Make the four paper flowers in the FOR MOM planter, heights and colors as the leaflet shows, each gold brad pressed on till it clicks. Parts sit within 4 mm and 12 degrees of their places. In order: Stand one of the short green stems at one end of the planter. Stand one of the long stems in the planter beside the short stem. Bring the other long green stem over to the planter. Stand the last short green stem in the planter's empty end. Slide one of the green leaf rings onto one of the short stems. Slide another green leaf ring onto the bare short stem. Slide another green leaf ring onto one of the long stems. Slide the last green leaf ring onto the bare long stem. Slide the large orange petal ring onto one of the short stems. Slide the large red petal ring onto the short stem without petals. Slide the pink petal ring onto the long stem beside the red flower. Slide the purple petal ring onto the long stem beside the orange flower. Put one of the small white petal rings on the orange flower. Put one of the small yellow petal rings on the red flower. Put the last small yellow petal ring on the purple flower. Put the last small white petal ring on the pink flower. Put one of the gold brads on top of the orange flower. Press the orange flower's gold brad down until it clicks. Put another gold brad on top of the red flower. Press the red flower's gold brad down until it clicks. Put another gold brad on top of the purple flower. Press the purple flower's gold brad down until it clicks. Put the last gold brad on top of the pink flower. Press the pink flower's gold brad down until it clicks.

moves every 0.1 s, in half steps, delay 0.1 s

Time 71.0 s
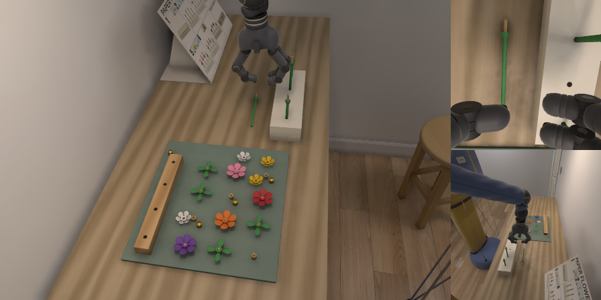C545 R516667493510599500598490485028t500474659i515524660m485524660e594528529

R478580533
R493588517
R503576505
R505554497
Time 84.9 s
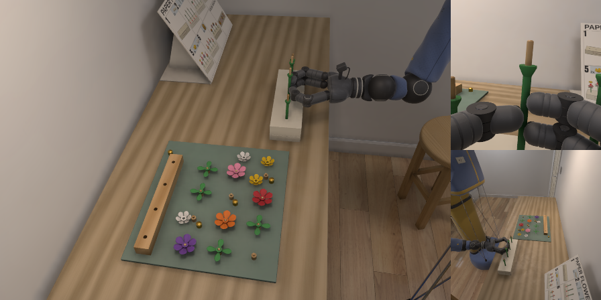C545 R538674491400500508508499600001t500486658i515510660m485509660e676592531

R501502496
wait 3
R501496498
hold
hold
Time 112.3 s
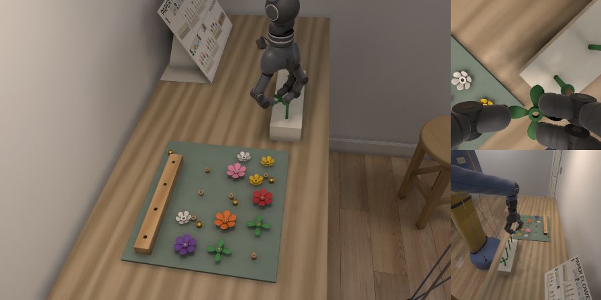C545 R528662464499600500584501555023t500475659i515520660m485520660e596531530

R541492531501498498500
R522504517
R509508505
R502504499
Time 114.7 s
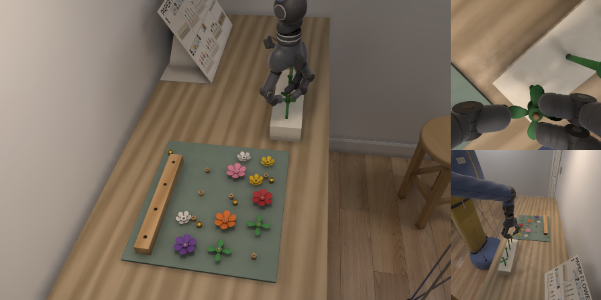C545 R532667471500600500582500557023t500475659i515520660m485520660e604532534

R501506498
R501506498
R501506496
R501504496
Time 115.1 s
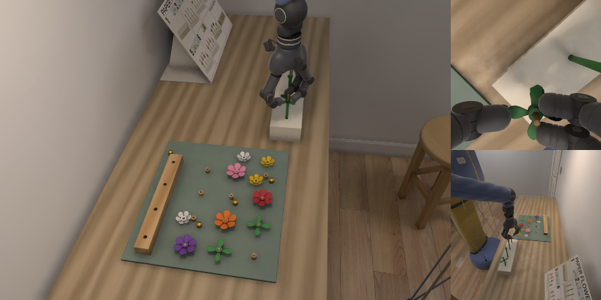C545 R532670471500600499582501557023t500475659i515520660m485520660e604534534

hold
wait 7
Rt500500499i500501500m500501499
Rt500494500i500508500m500508500
Rt500490501i500512500m500513500
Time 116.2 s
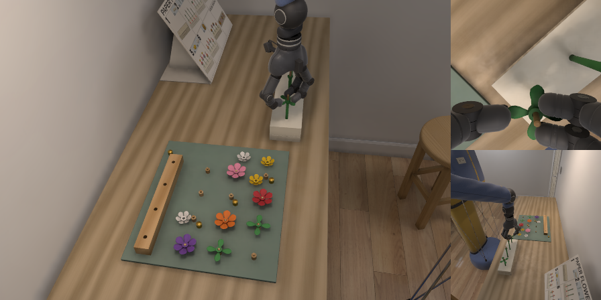C545 R532670471500600499582501557023t500475659i515520660m485520660e604534534

R501496498t500490502i500512500m500512500
Rt500494501
R501492496t500498500i500503500m500503500
R501476490t500500499
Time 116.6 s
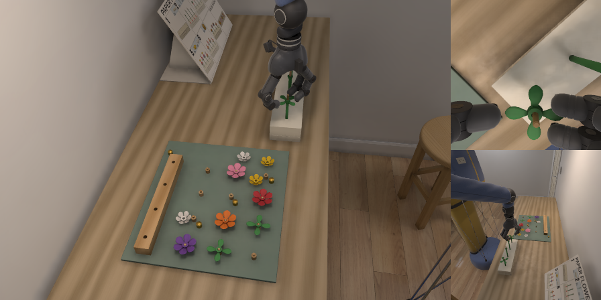C545 R532670471500600499582501557045t500465660i515533660m485532660e604534534

R498460480502498501500
R489460455502492501500
R480468427501486498500
R475486411501480498500e427494464
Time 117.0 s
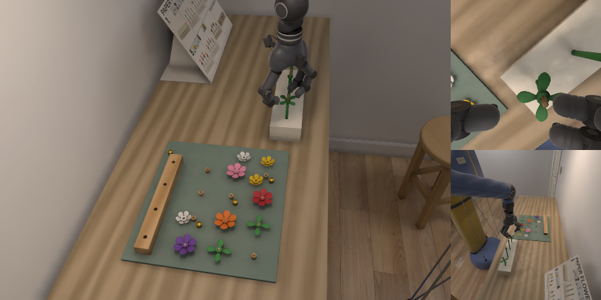C545 R531664466499600500581501559046t500465659i515533660m485533660e601531533

R474504405500476500500
R477514401500472500500
R479520404500470500500
R476524405500468500500
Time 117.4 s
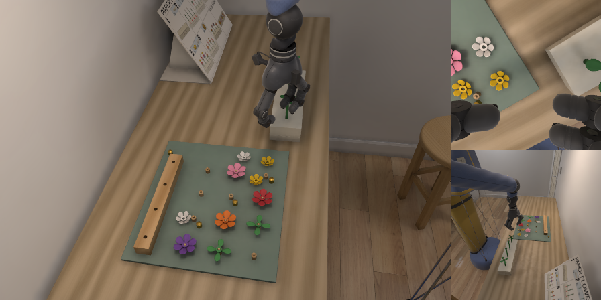C545 R526664448500600500571500570046t500465659i515533660m485533660e583532523

R476528405500468500500e424522440
R476530405500468500500e429522439
R476530407498468501500e437526439
R476534407498470501500
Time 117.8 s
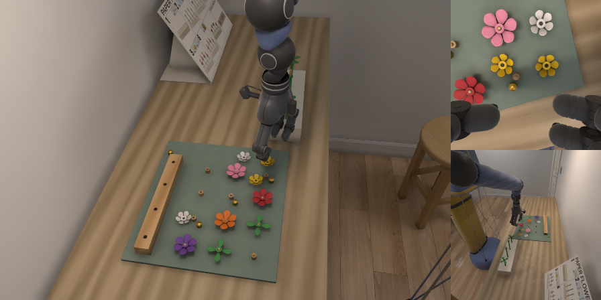C545 R521670427500600500552499586046t500465659i515533660m485533660e565537508

R479536410499472502500
R477536410499474502500
R477538410500476500500
R478538412500480500500
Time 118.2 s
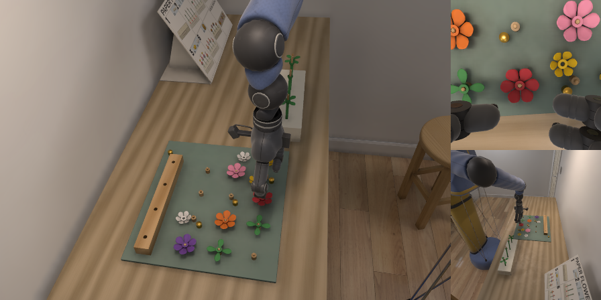C545 R514680405500600500528500596046t500465659i515533660m485533660e551544492

R479536418499486502500
R484528435
R489518455e480514463
R496512472e490512478
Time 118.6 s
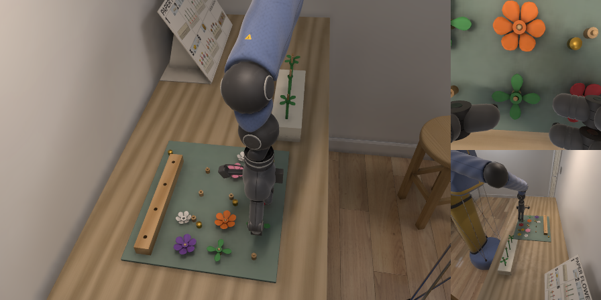C545 R510688388501600500518500598046t500465659i515533660m485533660e542551476

R499506483e497510491
R500502492
hold
hold
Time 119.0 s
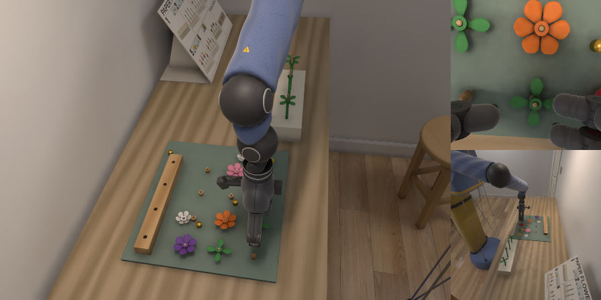C545 R509690384500600500518500598046t500465659i515533660m485533660e540553473

hold
R501510498t500504500i500495500m500495500
R502524501500498500500
R502526501t500504500m500495500
R501522498t500505500i500496500m500495500
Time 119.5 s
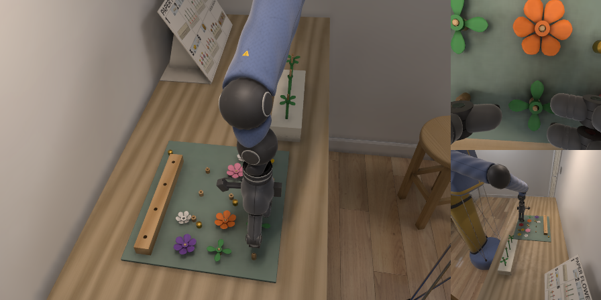C545 R509693384500600500517500599040t500468659i515530660m485530660e540555472

R503512497i500496500m500495500
R503504497t500504500i500496500m500495500
Rt500503500i500496500m500495500
Rt500499500i500496501m500495501
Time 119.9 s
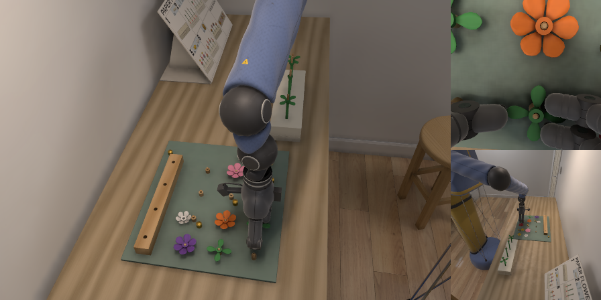C545 R509696384500600500517500599031t500472659i515526660m485525660e540557472

Ri500500501m500500501
Rt500501499i500500499m500500499
Ri500500499
R501498498t500504499i500498499m500498499
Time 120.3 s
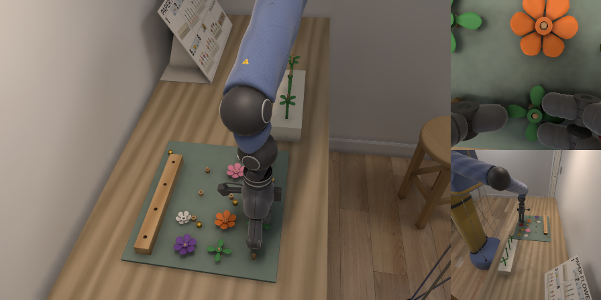C545 R509696384500600500517500599029t500472659i515524660m485522660e540557472

hold
hold
R501492498i500498500m500498500
R501482498
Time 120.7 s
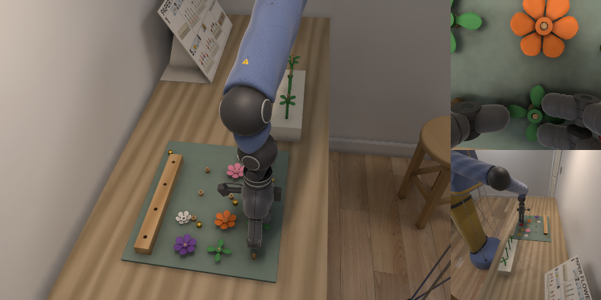C545 R509696384500600500517500599026t500474658i515523659m485522660e540557472

R501474498i500498500m500498500
R502472499t500502500i500498500
R502480499m500498500
Rt500502499
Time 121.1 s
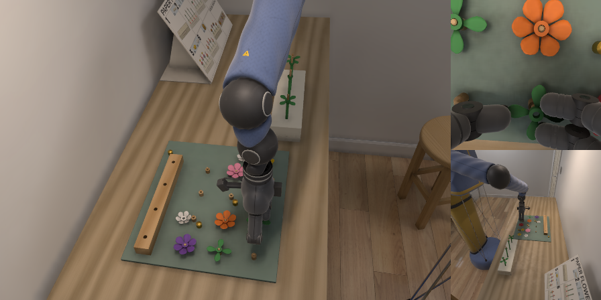C545 R509692384500600500517500599023t500475658i515522660m485520660e540554473

Rt500503499i500497499m500498499
hold
R502496501
R507488519
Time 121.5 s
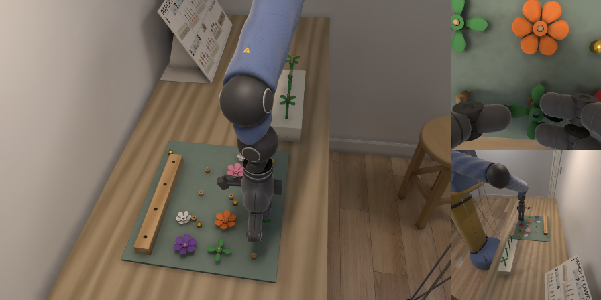C545 R509691384500600500517500599023t500475658i515522660m485520660e540553473

R513476541500502500500
R520466566500506500500
R525460585500512500500
R527458592500514500500
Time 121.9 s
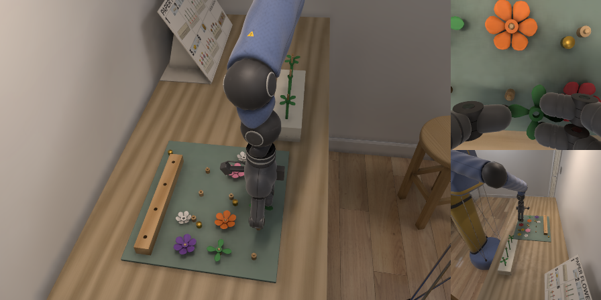C545 R511686393500600500519500598023t500475659i515522660m485519660e545549482

R526458594501516498500e555462575
R527460592502518499500
R525458591502520499500
R526460594501522498500
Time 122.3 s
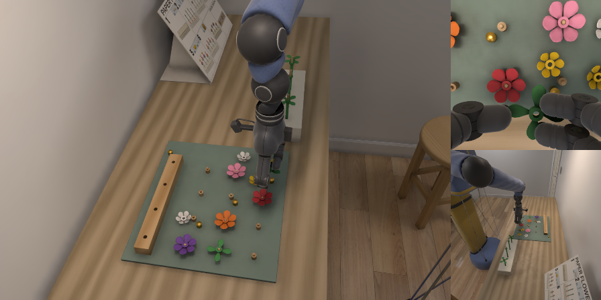C545 R516678412500600499529501596023t500475659i515522660m485519660e558541500

R526458595501522498500
R528458594501522498500e578468567
R527458592502524499500e576468560
R525458591502524499500e577470557
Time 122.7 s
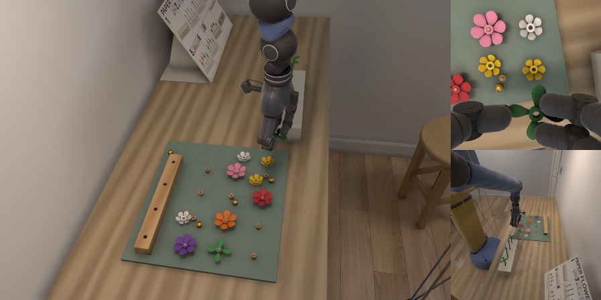C545 R523668436500600500547500588023t500475659i515522660m485519660e575534517

R524458593501522498500e583472552
R526460594501522498500e585472551
R528462594502522501500
R528462594502522499500
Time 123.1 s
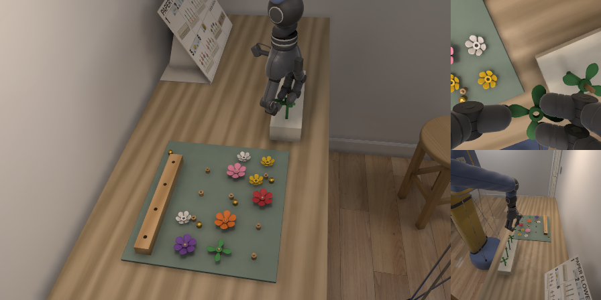C545 R528660458500600500562500578023t500475659i515522660m485519660e593527529

R528464596501520498500
R527472598501518498500e584484534
R527478598502516499500e577490527
R526486595502514501500e573496522
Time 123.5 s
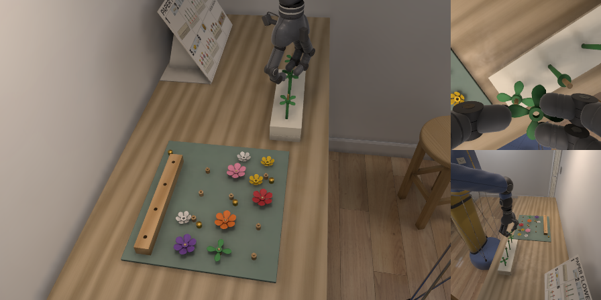C545 R534653477500600500572500569023t500475659i515522660m485519660e613523538

R529496592502510499500e569504521
R523502576502506499500e554504516
R515508553e534504510
R510508530e521506506
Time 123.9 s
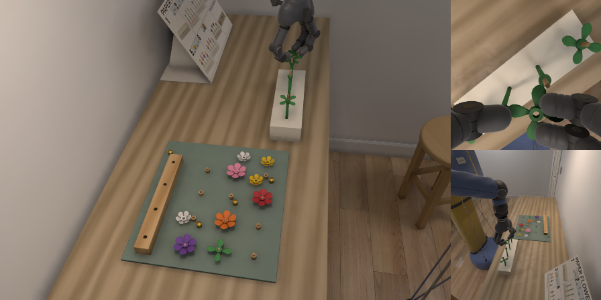C545 R540652500501600500579499562023t500475659i515522660m485519660e628522542

R504504514e511508503
Re506504502
R500496500
R501496498
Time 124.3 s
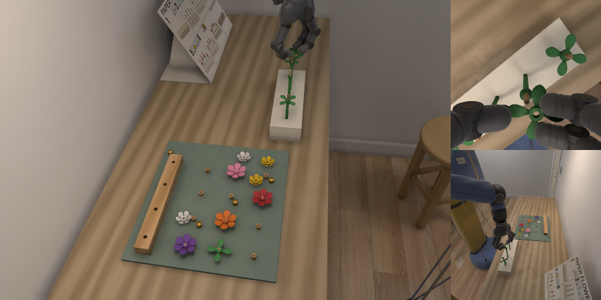C545 R541654505501600500579499561023t500475659i515522660m485519660e631523543

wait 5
R501496496
hold
hold
R499498496
R495498494499500502500
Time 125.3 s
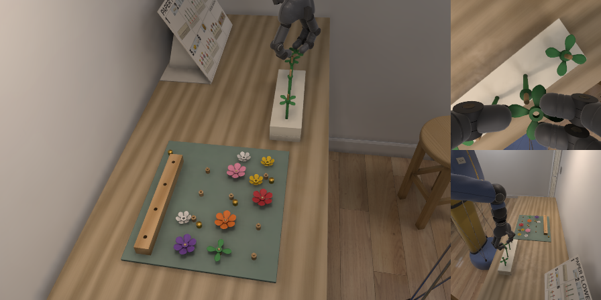C545 R541653505501600501579499561023t500475659i515522660m485519660e630523543

R493498496
R493500496501500502500
R491502495
R493502496
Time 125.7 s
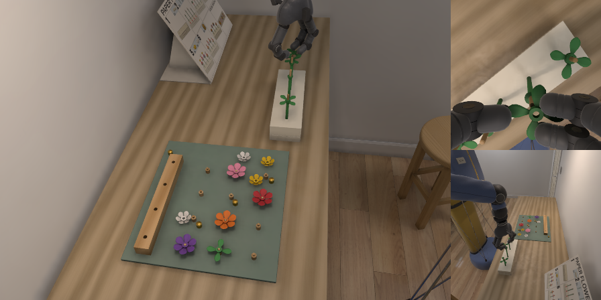C545 R539654505500600501579500561023t500475659i515522660m485519660e630524543

R497504495
R499506496
R501506498
R501506498
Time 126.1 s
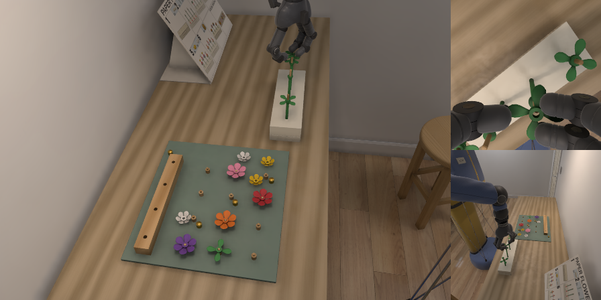C545 R538656505500600501579500561023t500475659i515522660m485519660e628525543

R501506496
R501506496
R501506498
R501508498
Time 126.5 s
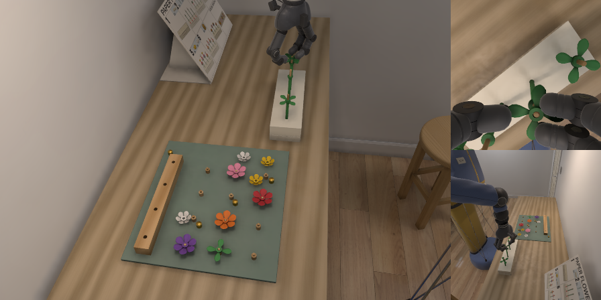C545 R538658505500600501579500561023t500475659i515522660m485519660e628526543

R503508497
R503506497
R501506496499500502500e502502501
R501506496
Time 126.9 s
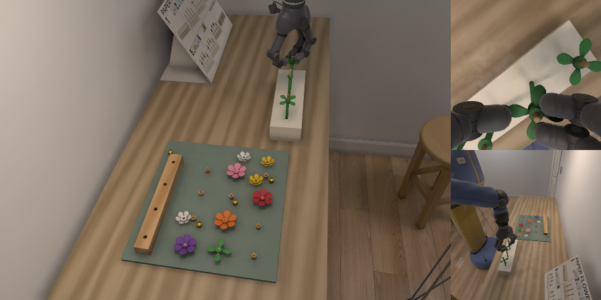C545 R539660505500600501579500561023t500475659i515522660m485519660e628527542

R501506496
hold
hold
hold
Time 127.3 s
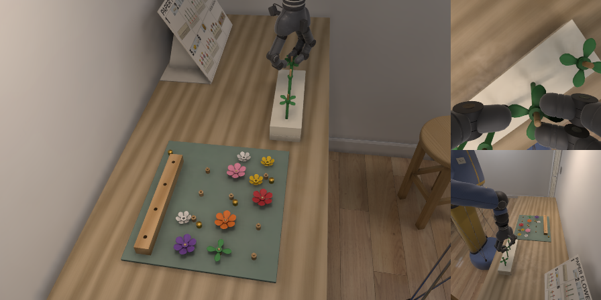C545 R538662505499600501579500561023t500475659i515522660m485519660e627527542

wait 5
Rt500502499i500498500
Rt500498500i500503500m500504500
Rt500493500i500509500m500511500
Rt500490501i500512500m500513500
Rt500490501m500511500
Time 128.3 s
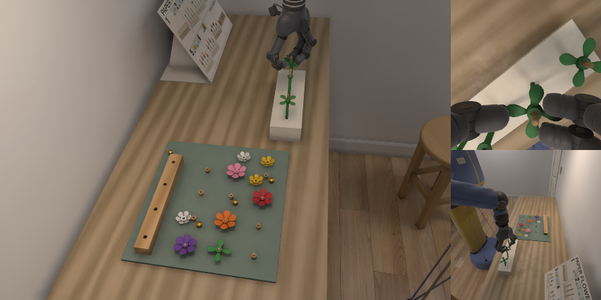C545 R538662505499600501579500561032t500471659i515526660m485525660e627527542

Rt500495500
R501488496
R500466494
R497450482500498500500
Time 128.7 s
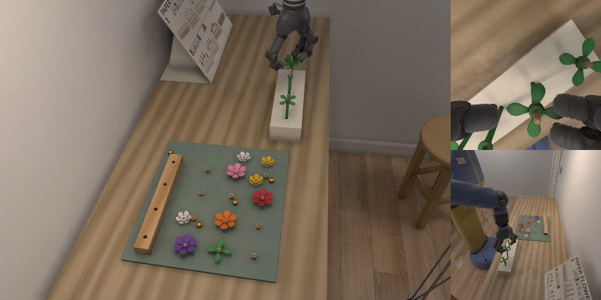C545 R538660505499600501579501561046t500465659i515534660m485534660e628527542

R490444457500494500500
R482454434501490498500
R474478413501488498500e435492480
R469500403501488498500e423496477
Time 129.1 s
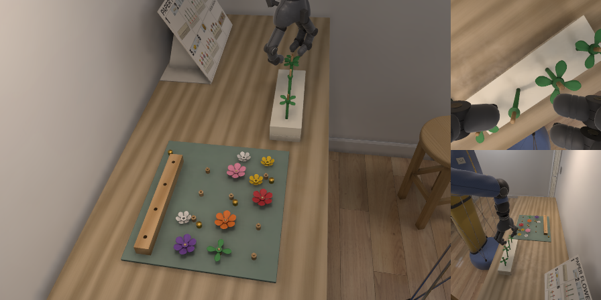C545 R536651496499600501576501565047t500465659i515534660m485534660e624523541

R467514402500486500500e419508471
R469520403500484500500e419514469
R470524405500482500500e422520468
R466522404498482501500e423520464
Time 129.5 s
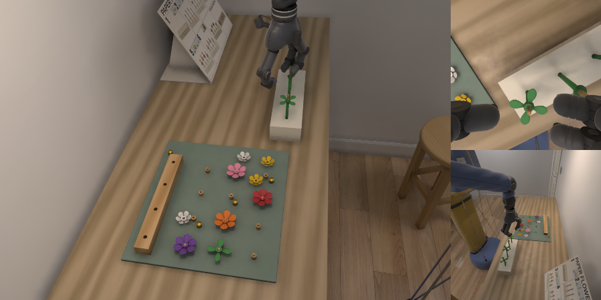C545 R528654473499600501567499574047t500465659i515534660m485534660e606523535

R466526404498482499500e420524459
R466526406500480500500e420526455
R463528407499480502500e423526452
R463528407499480502500e423524450
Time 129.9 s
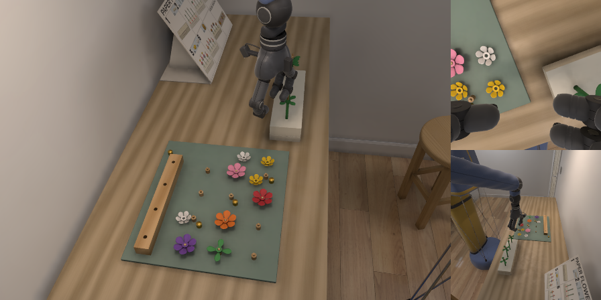C545 R520660452500600501556500583047t500465659i515534660m485534660e586527525

R466530406500480500500
R466528406498480499500
R463528407498480501500
R465528408499480502500e434522436
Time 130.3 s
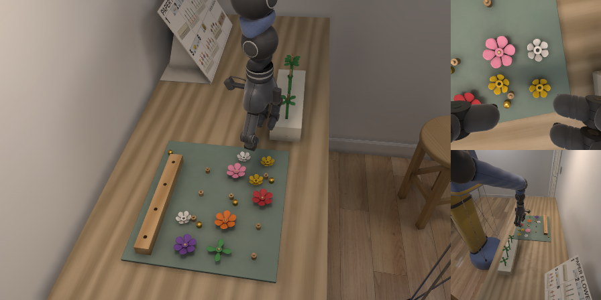C545 R512668432500600500542500591047t500465659i515534660m485534660e568533511

R466528406499480502500
R464528406499480502500
R466528406500482500500
R465528408500484500500
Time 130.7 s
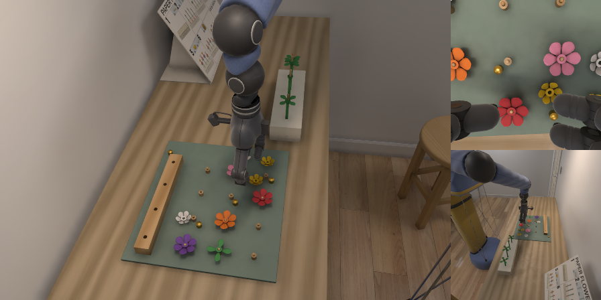C545 R503675411500600500527500596047t500465659i515534660m485534660e553538495

R465528408499484502500
R465530408499484502500
R466530406499486502500
R465528408499488502500e457524414
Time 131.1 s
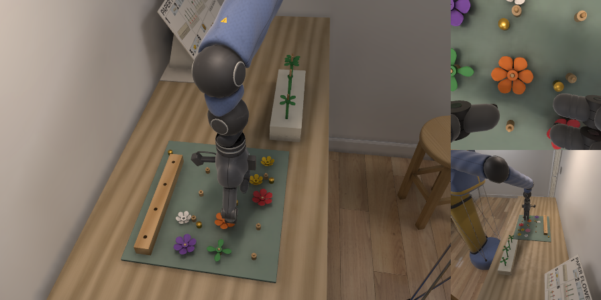C545 R496681393501600500517500599047t500465659i515534660m485534660e541545476

R466526411499490502500
R468524417499494502500
R475518436
R484512456
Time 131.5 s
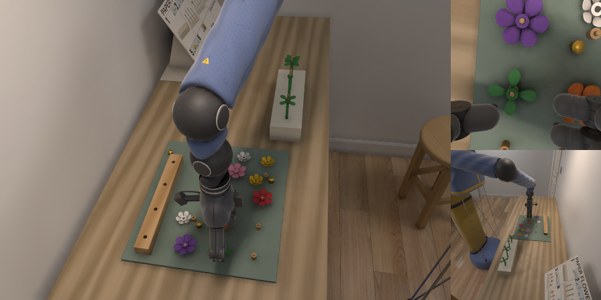C545 R487688372501600500509500600047t500465659i515534660m485534660e532550457

R494506473
R498502487
R500500494
R501498496500498500500
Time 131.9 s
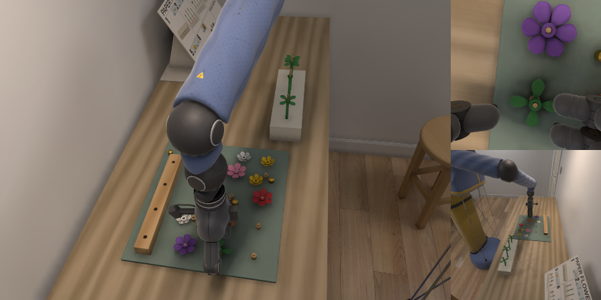C545 R486690367500600500509500600047t500465659i515534660m485534660e530553451

hold
R501498498
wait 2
R502498499
R502498501
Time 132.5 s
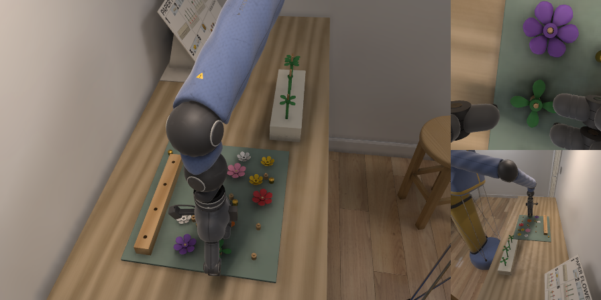C545 R486690367500600500508500600047t500465659i515534660m485534660e530553451

hold
hold
R501512498502510501500t500501500i500498500m500498500
R499524498502518501500t500504500i500495500m500495500
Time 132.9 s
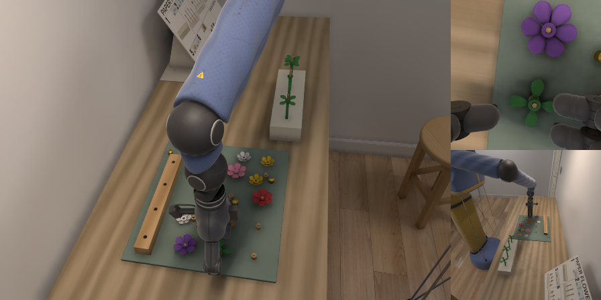C545 R486690368500600500508500600047t500465659i515534660m485534660e530553451

R499524498500512500500
R501518498500506500500t500504500i500495500m500495500
R503512497t500505500i500495500m500495500
Ri500495500m500495500
